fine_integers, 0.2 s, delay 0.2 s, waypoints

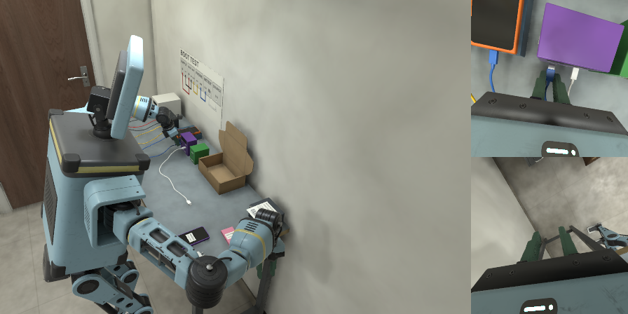R 421 -501 966, -7 -26 -96, -96 27 0, 36. L 508 471 909, 36 -1 -93, -1 -100 0, 15. Base. Camera -75 -969 1907, 47 67 -57, 85 -52 7
42136,-50124,96615,17639,-23237,2405,3646,50827,47150,90929,30861,-194,5698,1475,0,0,0

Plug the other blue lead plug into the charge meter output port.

42138,-50129,96606,17756,-23156,2421,3646,51410,47165,90930,30911,-270,5726,7,-1,-29,0
